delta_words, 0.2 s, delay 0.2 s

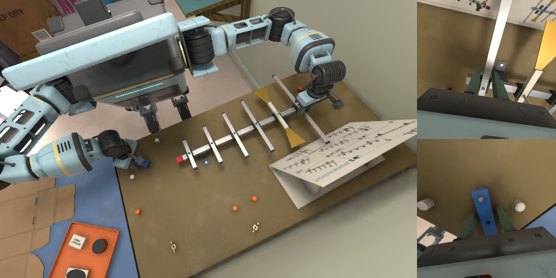R -382 757 249, 0 100 0, -24 0 -97, 45. L 331 686 424, 1 100 -1, -92 0 -40, 25. Base. Camera 779, -8 91 41, 100 9 0

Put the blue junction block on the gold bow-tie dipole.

R up 1 close 45 B500500500
